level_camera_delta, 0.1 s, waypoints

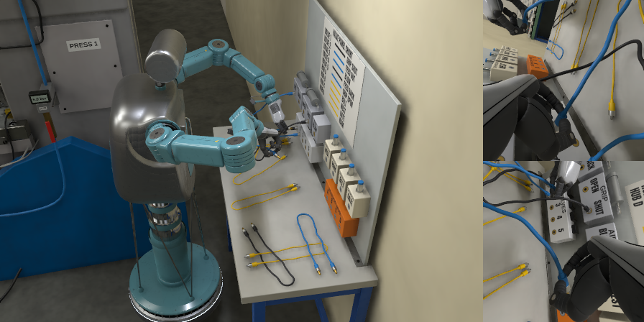R 103 1051 1399, 30 91 -29, 70 0 72, 2, tips 18 34 106, 18 58 108, 6 45 63. L 165 1115 1656, 46 89 5, -12 0 99, 1, tips 16 -36 105, 18 -57 108, 7 -46 63. Base. Camera 1245, -1 61 79, 100 2 0

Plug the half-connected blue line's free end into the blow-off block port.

R515487500500469501498t502518490i504483489m500500500 L511546500499497503499t503484491i504516489m500500500 B500500500
